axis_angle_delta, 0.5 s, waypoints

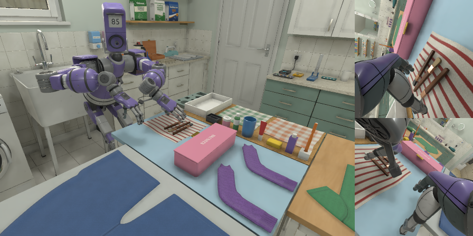R 585 -234 91, 3 7 -100, 97 26 5, 92, tips 15 -8 124, 21 97 127, 4 102 126, -12 102 122. L 672 -26 58, 3 55 -83, -100 4 -2, 90, tips 15 4 124, 21 -101 125, 4 -101 125, -12 -102 122. Base. Camera 1329 -759 542, -59 68 -45, 75 66 3

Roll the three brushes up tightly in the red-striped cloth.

right position: 6.5 4.9 -1.4; rotation: -0.07 0.05 -1.00 7.2; gripper: 5.0; thumb: 0.0 2.4 0.0; index: 0.0 -2.0 -0.2; middle: 0.0 -2.3 -0.1; ring: 0.0 -2.2 0.0
left position: 3.3 4.3 0.0; rotation: -1.00 0.03 -0.03 14.4; gripper: 4.4; thumb: 0.0 -2.6 0.0; index: 0.0 2.4 0.0; middle: 0.0 2.4 0.0; ring: 0.0 2.2 0.0
base: 0.0 0.0 0.0
